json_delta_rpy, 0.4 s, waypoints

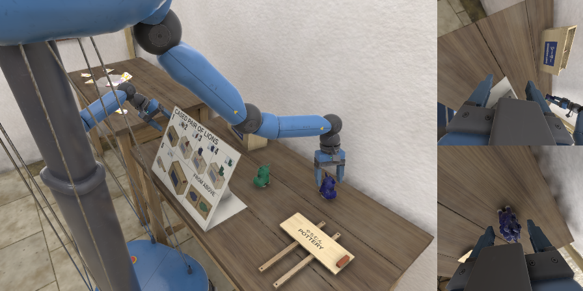R 392 -677 67, -15 -18 -97, 50 -86 8, 71. L 402 47 143, 38 -49 -78, 30 -73 61, 72. Base. Camera -512 -655 803, 74 36 -57, 42 -91 -2

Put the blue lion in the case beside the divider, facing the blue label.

{"right": {"position": {"x": 0.6, "y": 0.7, "z": -9.3}, "rotation": {"roll": -0.1, "pitch": -0.1, "yaw": 0.1}, "grip": 0.33}, "left": {"position": {"x": 0.0, "y": 0.1, "z": -0.1}}}
